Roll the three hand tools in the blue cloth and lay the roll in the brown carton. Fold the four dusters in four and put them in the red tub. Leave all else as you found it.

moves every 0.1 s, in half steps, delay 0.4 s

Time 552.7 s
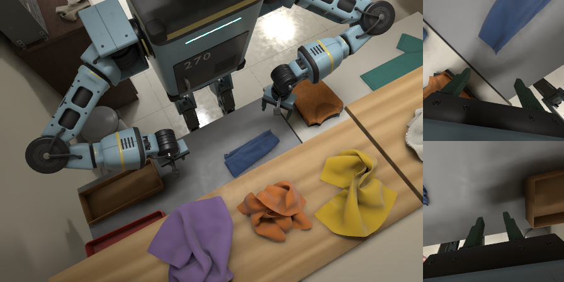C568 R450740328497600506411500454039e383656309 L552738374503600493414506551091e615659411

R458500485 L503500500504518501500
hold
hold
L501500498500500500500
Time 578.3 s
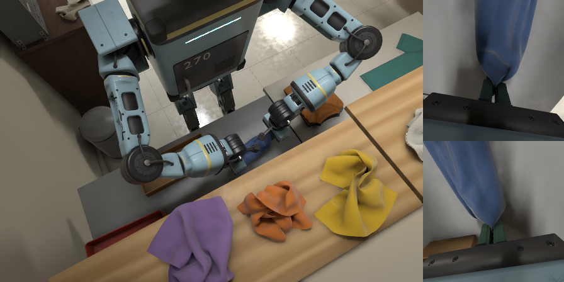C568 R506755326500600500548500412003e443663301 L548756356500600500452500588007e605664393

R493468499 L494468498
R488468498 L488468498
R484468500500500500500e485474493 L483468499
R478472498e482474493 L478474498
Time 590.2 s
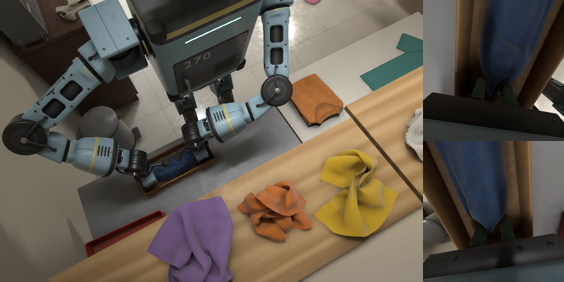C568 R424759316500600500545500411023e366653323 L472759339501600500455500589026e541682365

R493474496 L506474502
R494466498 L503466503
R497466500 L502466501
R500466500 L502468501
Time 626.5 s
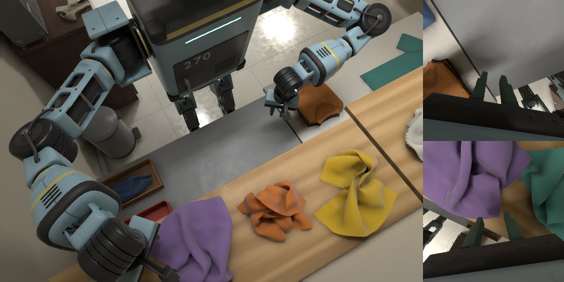C568 R456656250499600500472500404041e403625301 L550731369500600500403500523026e614663411

R503504497500466500500
R503502497501466498500
R501506498503464500500
R501504498500464500500
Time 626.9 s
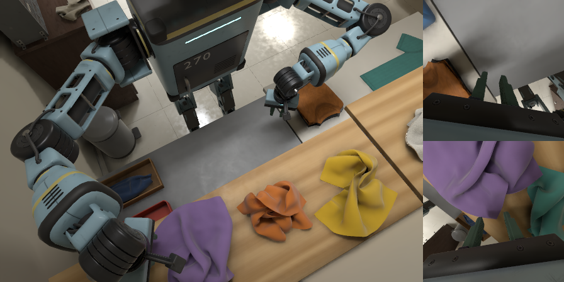C568 R456656250499600500500500400041e403625301 L550731369500600500403500523026e614663411

R503504497500464500500
R503506497500466500500
R501506498500466500500
R501506498500464500500
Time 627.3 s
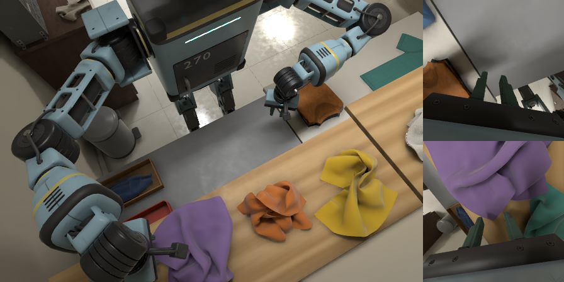C568 R456657249499600501527501404041e404625301 L550731369500600500403500523026e614663411

R501508498500464500500
R501510498500464500500
R501510498500466500500
R500512500500468500500e497498500
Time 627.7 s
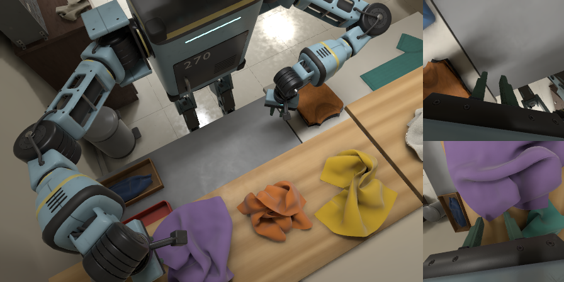C568 R457658249500600500552501415041e404626300 L550731369500600500403500523026e614663411

R500520500500470500500
R498526499500474500500
R498522499500484500500
R500508500
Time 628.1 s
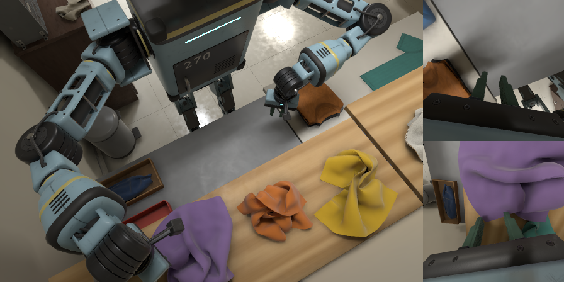C568 R457660249499600500573501432041e404627300 L550731369500600500403500523026e614663411

hold
hold
hold
hold
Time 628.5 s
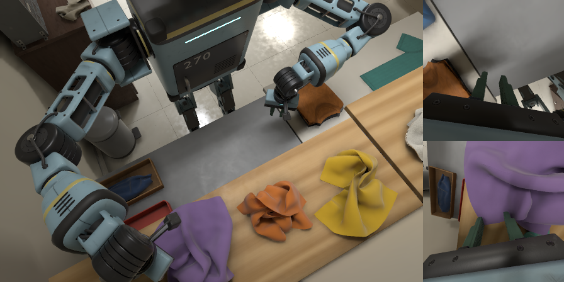C568 R457665248499600500583501444041e403629300 L550731369500600500403500523026e614663411

R500502500
R500506500
R500508500
R500508500
R500510500
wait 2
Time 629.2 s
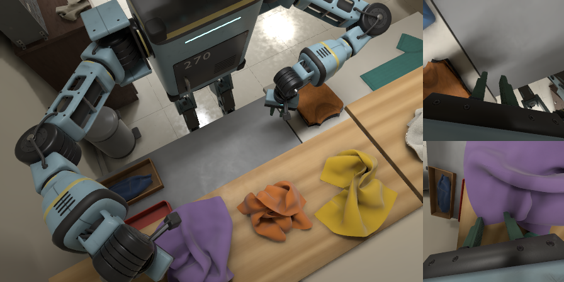C568 R457665249500600500583500444041e403629300 L550731369500600500403500523026e614663411

R500508500502500501494
hold
hold
R498508499502500501494
hold
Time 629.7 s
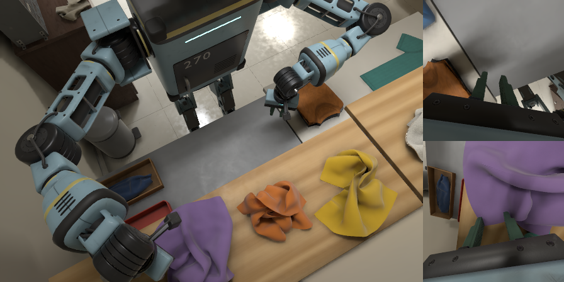C568 R457666249500600500583500444041e403629300 L550731370500600500403500523026e614663411

R499508502500500500497
hold
hold
R498508499
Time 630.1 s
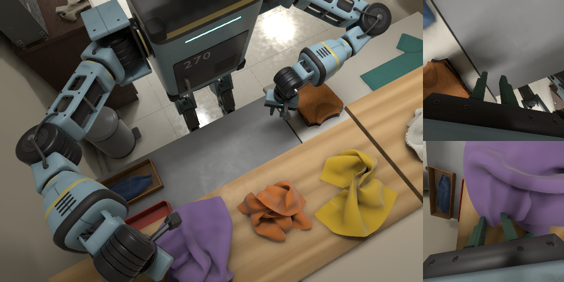C568 R457666248500600500583500444030e403629300 L550731370500600500403500523026e614663411

hold
hold
hold
R497508500502500501494
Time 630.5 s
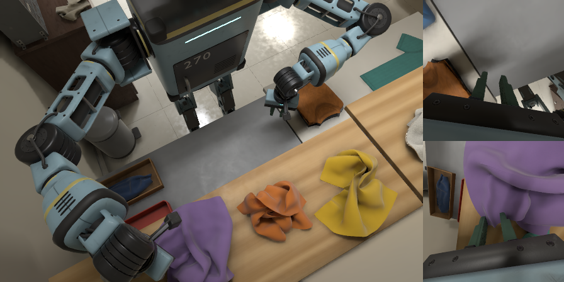C568 R457666249500600500583500444027e402629300 L550731370500600500403500523026e614663411

hold
R498508499502500501494
R500508500502500501494
hold
R498510499499500502497
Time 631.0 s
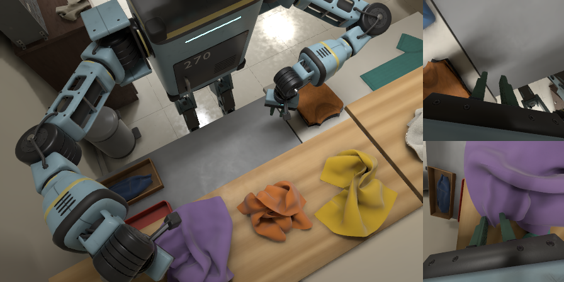C568 R457666249500600500583500444021e403629300 L550731370500600500403500523026e614663411

hold
hold
R498508499
hold
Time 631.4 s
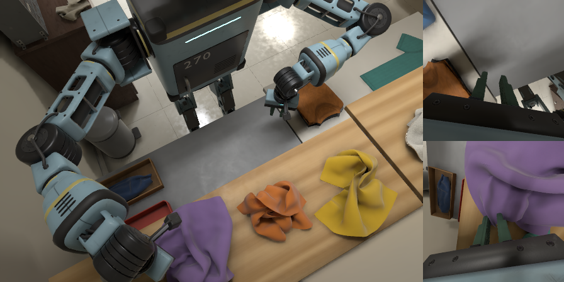C568 R457666249500600500583500444015e403629300 L550731370500600500403500523026e614663411

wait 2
R498508499502500501496
hold
R500510500500500500497
hold
R500510500502500501497
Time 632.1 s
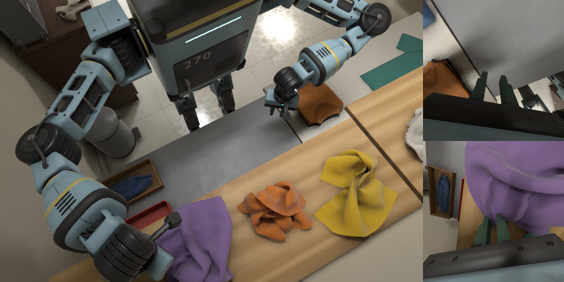C568 R457666249499600500583500444013e403629300 L550731370500600500403500523026e614663411

hold
R500508500
R500508500500500500504
hold
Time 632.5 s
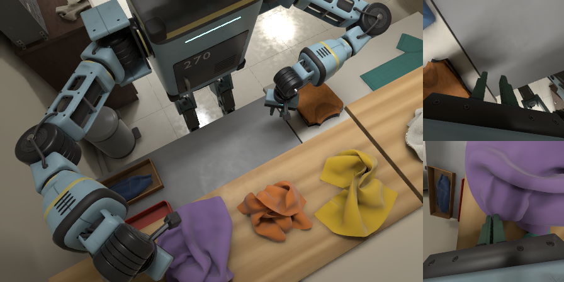C568 R457666249500600499583500444003e403629300 L550731370500600500403500523026e614663411

hold
R500510500
hold
hold
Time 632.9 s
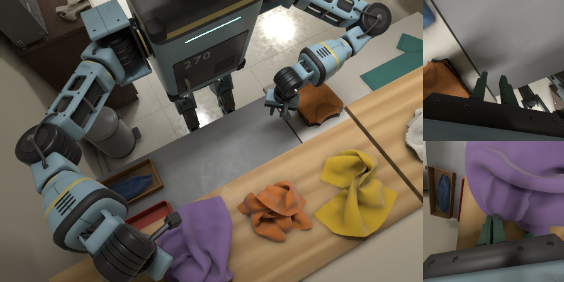C568 R457666249499600499583500444002e403629300 L550731370500600500403500523026e614663411

hold
R500494503502504501500
R500484506502508501500
R501476508501508498500
R501474508501508498500
R499474507502508501500
R499476507502508501500
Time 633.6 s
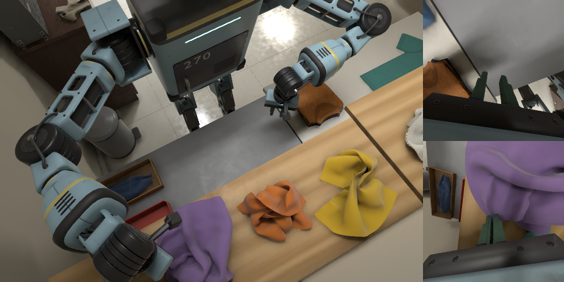C568 R457665249499600500582501443002e403629300 L550731370500600500403500523026e614663411

R500474506500508500500
R500476506500508500500e499480504
R500486506
R499496502
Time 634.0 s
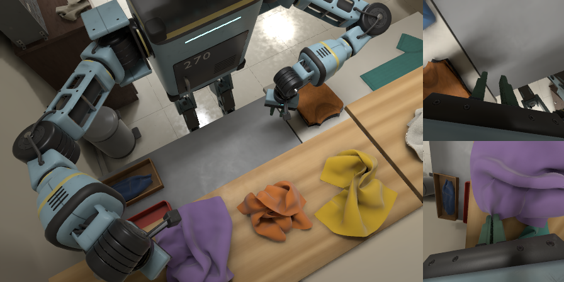C568 R457659251499600501578501438002e403627301 L550731369500600499403500523026e614663411

hold
hold
hold
hold
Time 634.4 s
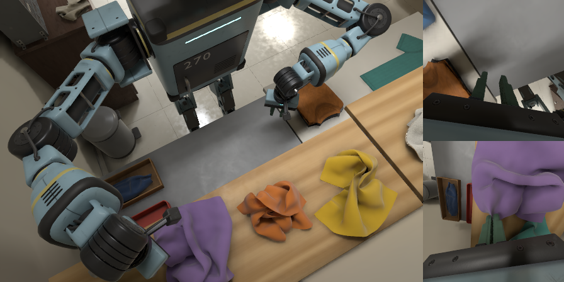C568 R457655252499600501575501434002e403624301 L550731369500600500403500523026e614663411

R500472513497510497500
R497444526494518495500e480466515
R496434533493520496500e478454520
R498440537494520495500e476456522
R498450540494520495500e473470519
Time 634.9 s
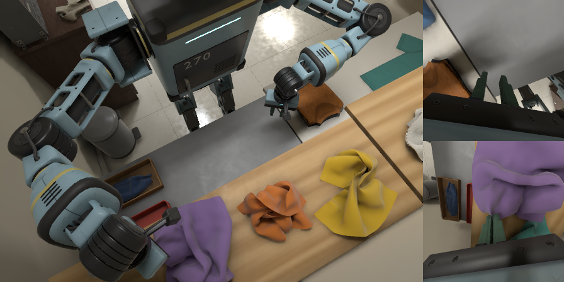C568 R457655252499600501575501434002e403624301 L550731369500600500403500523026e614663411

R497452541494518495500e473476519
R496456549494516495500e471476522
R496454554492514494500e468474525
R498460558494514495500e471482522
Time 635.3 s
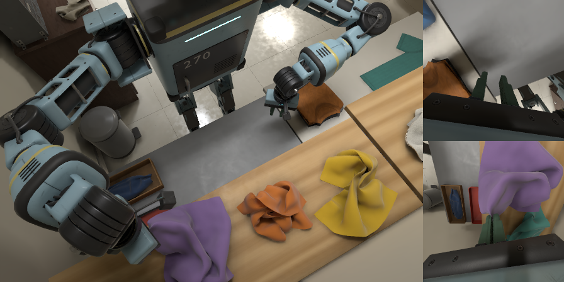C568 R456642259502600495565495424002e398616305 L550731370500600500403500523026e614662411

R498464561494514495500
R503470562494512495500
R505480562495512493500
R510490563497508495500
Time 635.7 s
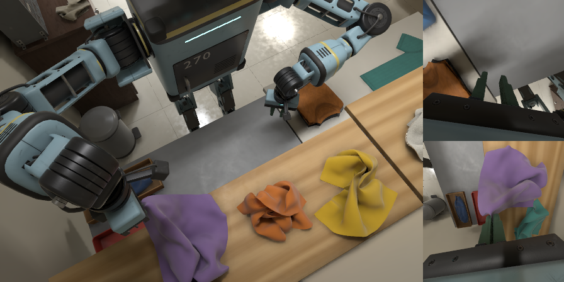C568 R455631269506599489555487417002e391610310 L550731369500600500403500523026e614662411

R514500564497502497500
R520506566497500497500
R526510569497500497500e499488507
R530512567e504480508
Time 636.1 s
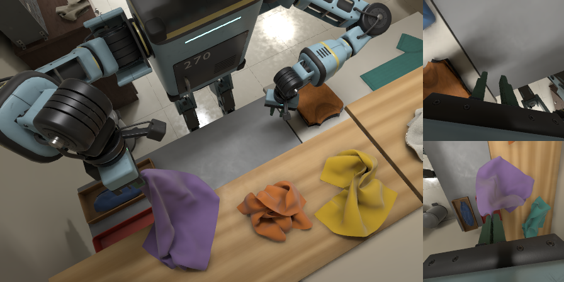C568 R456625283508598483545481413002e386608314 L550731369500600500403500523026e614663411

R534514565498500499500e513480503
R537516555498500499500
R542518543498500499500
R544522537
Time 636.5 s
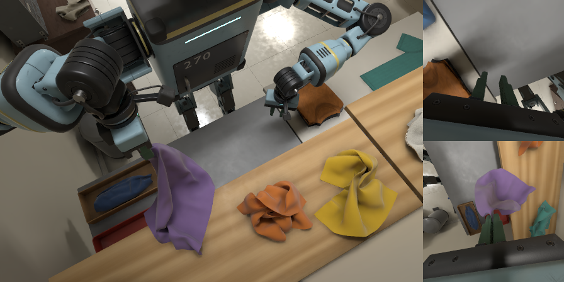C568 R460626298510597480544477413002e385607315 L550731369500600500403500523026e614663411

R544528534503500500500
R545532530
R545540530504498501500
R545544530e546490489
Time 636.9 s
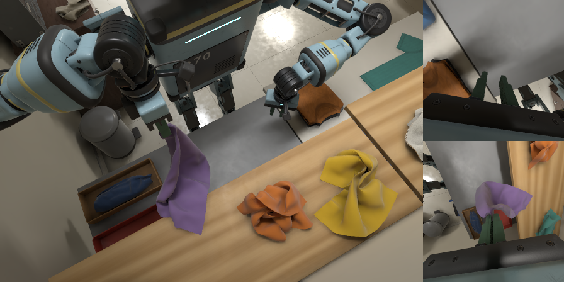C568 R468629310511597478543475413002e390602315 L550731369500600500403500523026e614663411

R547548529503500500500e547490490
R548552527503500500500e554500483
R545552524504500501500e555508478
R527534515e534508487
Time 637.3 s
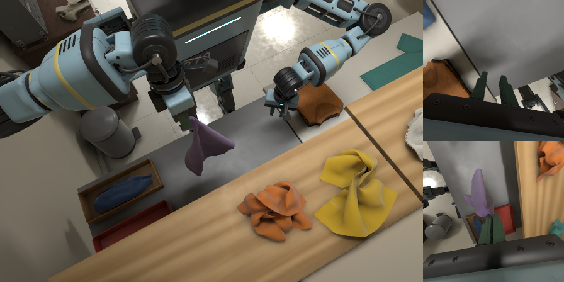C568 R477635316510597479544477413002e399600312 L550731369500600500403500523026e614663411

R509510505500500500500e511502496
hold
hold
hold
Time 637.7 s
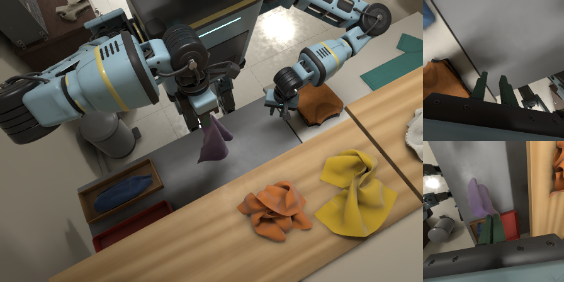C568 R487647323509598482544480413002e410600309 L550731370500600500403500523026e614663411

hold
hold
hold
hold
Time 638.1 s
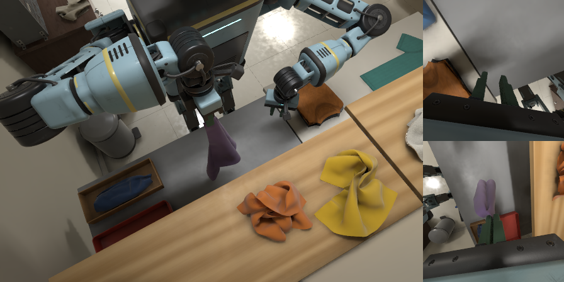C568 R489649324509598482544480413002e411600308 L550731369500600500403500523026e614663411

hold
hold
hold
hold
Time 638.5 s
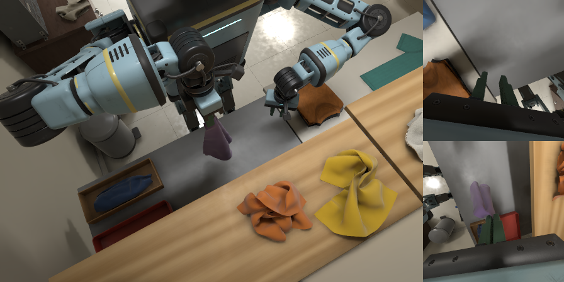C568 R489649324509598482544480413002e411600308 L550731369500600500403500523026e614663411

hold
hold
hold
hold
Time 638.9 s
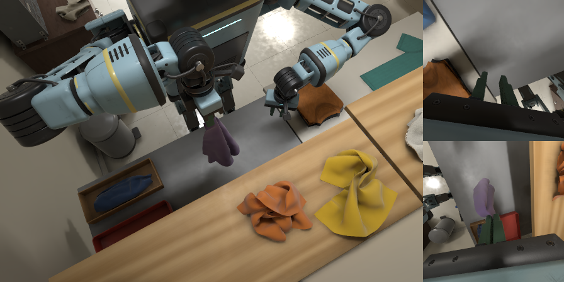C568 R489649324509598482544480413002e411600308 L550731369500600500403500523026e614663411

hold
hold
hold
hold
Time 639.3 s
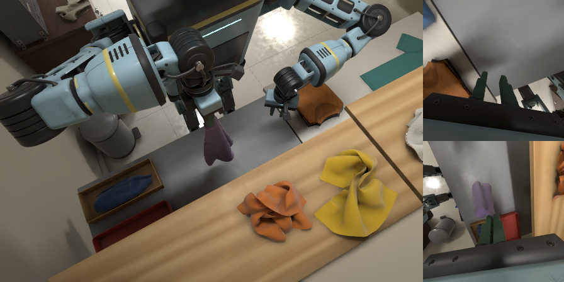C568 R489649324509598482544480413002e411600308 L550731369500600500403500523026e614663411

hold
hold
hold
hold
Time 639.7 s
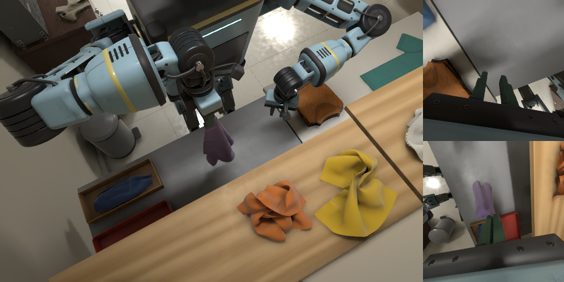C568 R489649324509598482544480413002e411600308 L550731369500600500403500523026e614663411

hold
hold
hold
hold
